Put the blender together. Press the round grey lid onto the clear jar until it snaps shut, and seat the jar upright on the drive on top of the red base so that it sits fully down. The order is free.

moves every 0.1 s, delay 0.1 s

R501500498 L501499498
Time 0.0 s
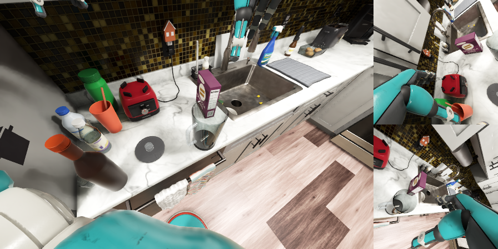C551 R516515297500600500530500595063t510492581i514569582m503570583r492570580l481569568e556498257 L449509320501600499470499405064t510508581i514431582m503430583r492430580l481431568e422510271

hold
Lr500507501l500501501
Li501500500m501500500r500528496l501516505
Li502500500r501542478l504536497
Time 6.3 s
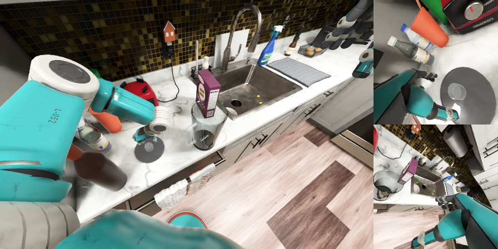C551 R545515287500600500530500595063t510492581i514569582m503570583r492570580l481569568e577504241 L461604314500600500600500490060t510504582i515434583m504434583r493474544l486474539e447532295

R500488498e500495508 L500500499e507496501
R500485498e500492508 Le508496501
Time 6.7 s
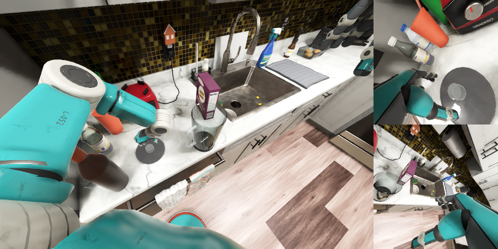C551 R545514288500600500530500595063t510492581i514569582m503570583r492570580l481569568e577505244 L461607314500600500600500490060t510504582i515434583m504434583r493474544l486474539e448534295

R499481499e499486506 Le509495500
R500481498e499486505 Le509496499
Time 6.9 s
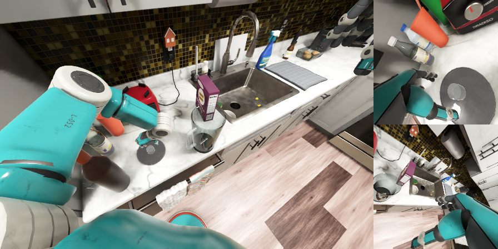C551 R545514288500600500530500595063t510492581i514569582m503570583r492570580l481569568e577507245 L461612315500600500600500490060t510504582i515434583m504434583r493474544l486474539e450538296

R500483498e499488505 Le508496499
R500485499e499490505 L500498498e507497499
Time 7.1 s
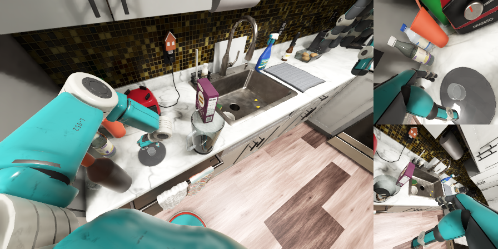C551 R545514288500600500530500595063t510492581i514569582m503570583r492570580l481569568e577508246 L461616315500600500600500490060t510504582i515434583m504434583r493474544l486474539e452541296

R500489499e499493504 Le506498499
R500493498e499497504
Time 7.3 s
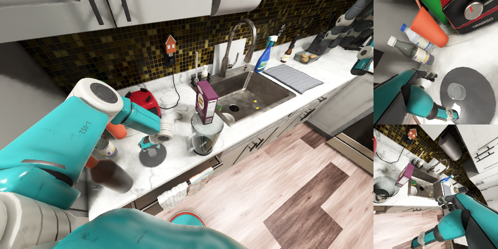C551 R545515289500600500530500595063t510492581i514569582m503570583r492570580l481569568e577509247 L461619315500600500600500490060t510504582i515434583m504434583r493474544l486474539e453543296

hold
hold
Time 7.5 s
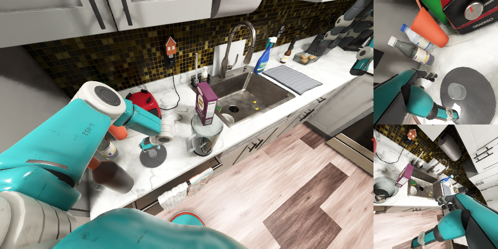C551 R545515289500600500530500595063t510492581i514569582m503570583r492570580l481569568e577509248 L461621315500600500600500490060t510504582i515434583m504434583r493474544l486474539e454544296

L499505499t500498500i500502500m500502500
L499512499t500494500i500504500m500505500e501515496
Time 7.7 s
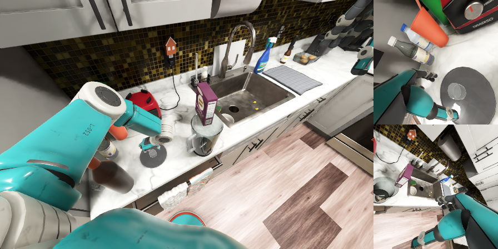C551 R545515289500600500530500595063t510492581i514569582m503570583r492570580l481569568e576510248 L461621315500600500600500490060t510504582i515434583m504434583r493474544l486474539e454544296

L498518499i500504500e501522493
L497522499t500495500i500504500m500505500e504524492
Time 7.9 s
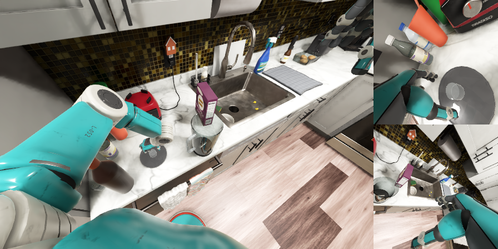C551 R545515289500600500530500595063t510492581i514569582m503570583r492570580l481569568e576509248 L461623315500600500600500490056t510502582i515436583m504436583r493474544l486474539e454547295

L498520499t500495500i500504500m500505500e506522492
L499515499t500494500i500504500m500505500e505518493
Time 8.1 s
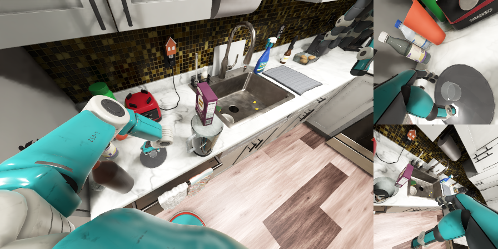C551 R545515289500600500530500595063t510492581i514569582m503570583r492570580l481569568e577510248 L460629315500600500600500490049t510498582i515438583m504439583r493474544l486474539e454552293

L499508499i500504500m500505500
Lt500495500i500504500m500505500
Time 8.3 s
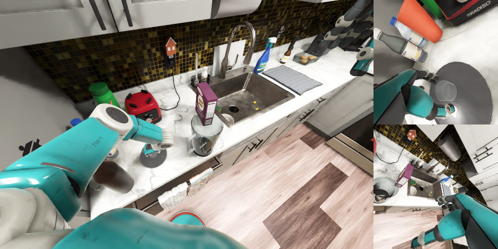C551 R545515289500600500530500595063t510492581i514569582m503570583r492570580l481569568e577510248 L460632315500600500600500491044t510495582i515441583m504442583r493474544l486474539e455556292

Lt500495500i500504500m500505500
Li500504500m500505500
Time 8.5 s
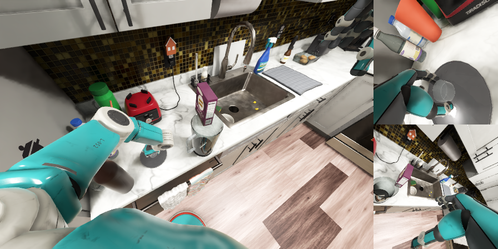C551 R545515289500600500530500595063t510492581i514569582m503570583r492570580l481569568e577510248 L460633315500600500600500490038t510492582i515443583m504445583r493474544l486474539e455557291

Lt500496500i500504500m500505500
Lt500496500i500504500m500505500
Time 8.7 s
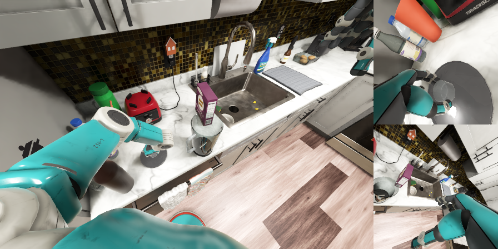C551 R545515289500600500530500595063t510492581i514569582m503570583r492570580l481569568e577510248 L460633315500600500600500490032t510490582i515446583m504448583r493474544l486474539e455557291

Lt500501500i500505500m500500499
Li500506500
Lt500497499i500501499m500502499
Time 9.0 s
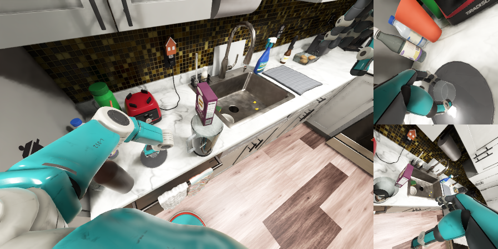C551 R545515289500600500530500595063t510492581i514569582m503570583r492570580l481569568e577510248 L460633315500600500600500490031t510490582i515449583m504449583r493474544l486474539e455557291

Lt501489498i500502499m500505499r500500499
Lt501488498m500506499r500500498l500500498
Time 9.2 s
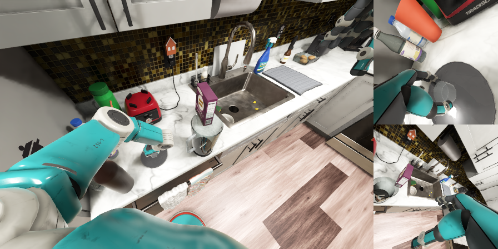C551 R545515289500600500530500595063t510492581i514569582m503570583r492570580l481569568e577510248 L460633316500600500600500490032t510491582i515451583m504449582r493474544l486474539e455557291

Lt500491499i500503500m500504500
Lt500491499i500505500m500505499r500500498
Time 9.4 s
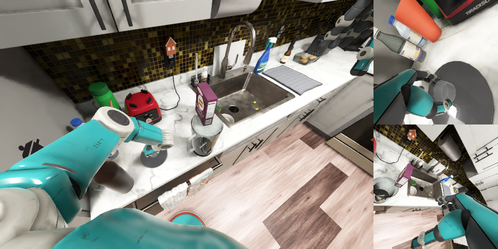C551 R545515289500600500530500595063t510492581i514569582m503570583r492570580l481569568e577510248 L460633315500600500600500490029t510489582i516449583m504450582r493474543l486474538e455557291

L499496498500501500500t500490499m500506499r500500498l500500498
L499489498500504500500t501489498i499506499m500507498e491495501
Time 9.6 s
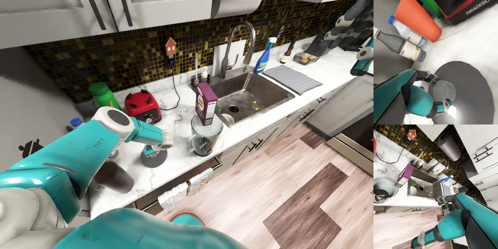C551 R545515289500600500530500595063t510492581i514569582m503570583r492570580l481569568e577510248 L460633315500600500600500490029t510489582i516449583m504450583r493474542l486474537e455557291

L502478498500508500500r500500498e483490501
L506466500500512500500r500500498l500500498e478485500
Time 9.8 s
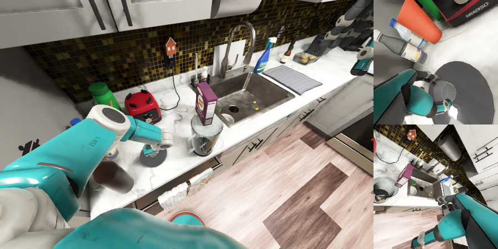C551 R545515289500600500530500595063t510492581i514569582m503570583r492570580l481569568e576510248 L460630315500600500599500486029t510489582i516450583m504450583r493474541l486474536e453555292

L511458502500515500500e481482501
L517456503500518500500t501487497
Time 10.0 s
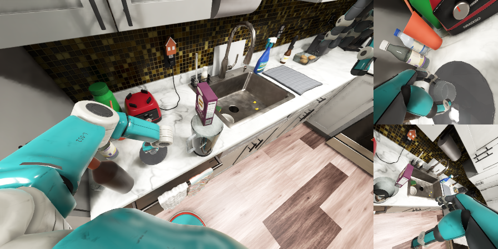C551 R545515289500600500530500595063t510492581i514569582m503570583r492570580l481569568e577510248 L461625315500600500598500480029t510489582i516450583m504451582r494474540l486474536e448552292

R500500499 L522457504500519500500t501486497i499506499m500507498r500499499l500499499
L524458505501519500500t501484497i499507499m500508498
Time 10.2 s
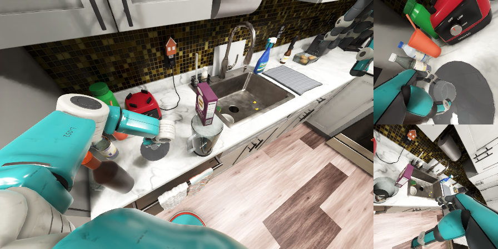C551 R545515289500600500530500595063t510492581i514569582m503570583r492570580l481569568e577510248 L466613317500600500593500464029t510489582i516450583m504450582r494474539l486474534e445548292

L524459505500518500500t501485497r500499499
L523459505500518500500
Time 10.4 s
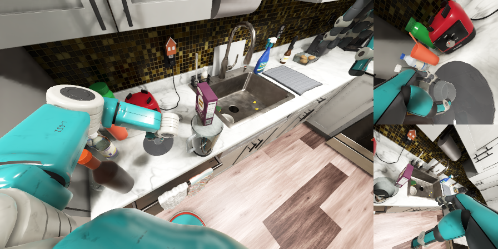C551 R545515289500600500530500595063t510492581i514569582m503570583r492570580l481569568e577510248 L470607318500600500589500454029t510489582i515450583m504450582r494473538l486473534e445544293

L523459505500519500500r500499499l500499500e506477505
L523459504500519500500
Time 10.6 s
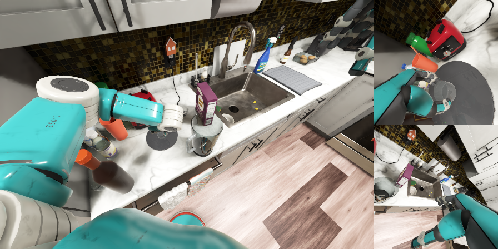C551 R545515289500600500530500595063t510492581i514569582m503570583r492570580l481569568e577510248 L476596319500600500580500440028t510488582i515450583m504450583r494473538l486473534e445539294

L524461504500519500500
L526466504500518500500
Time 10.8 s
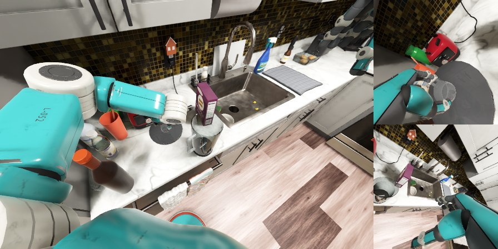C551 R545515289500600500530500595063t510492581i514569582m503570583r492570580l481569568e577510248 L480589320500600500573500432028t510488582i515450583m504450583r494472537l485472534e446534295

L529472504500518500500
L531479504500519500500
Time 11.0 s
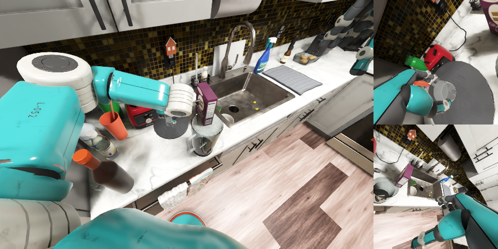C551 R545515289500600500530500595063t510492581i514569582m503570583r492570580l481569568e577510248 L487581322500600500561500421028t510488582i515450583m504450583r494472537l485472534e448530295

L533486504500519500500
L535492503500518500500
